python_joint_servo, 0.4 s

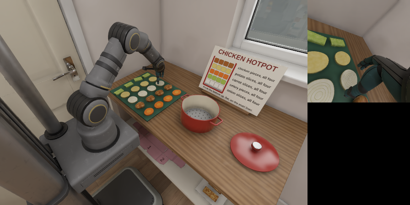R joints -8 45 10 91 23 10 -39, 578 184 49, 0 0 -100, 87 50 0, 69, tips 13 -1 105, 18 80 106, 3 80 105. Torso joints 572. Base. Camera -33 -431 625, 49 56 -67, 72 -69 -4
arm.servo_j([-0.141, 0.786, 0.166, 1.585, 0.408, 0.171, -0.681])
arm.gripper.move(0.069)
arm.move_thumb(0.013, -0.001, 0.105)
arm.move_index(0.018, 0.080, 0.106)
arm.move_middle(0.003, 0.080, 0.105)
torso.move(0.572)
base.move(0.000, 0.000, 0.000)

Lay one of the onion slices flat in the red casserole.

arm.servo_j([-0.127, 0.812, 0.183, 1.585, 0.405, 0.146, -0.693])
arm.move_thumb(0.013, -0.002, 0.105)
arm.move_middle(0.004, 0.079, 0.105)
